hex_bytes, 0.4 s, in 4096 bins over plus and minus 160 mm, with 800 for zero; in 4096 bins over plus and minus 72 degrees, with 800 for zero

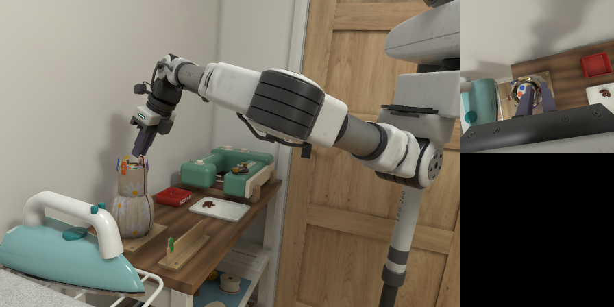R -218 178 778, -40 90 15, 36 1 93, 16. Camera 401, 2 21 98, 100 -7 0

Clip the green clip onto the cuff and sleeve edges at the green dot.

5F863C65A8FA85661CC72
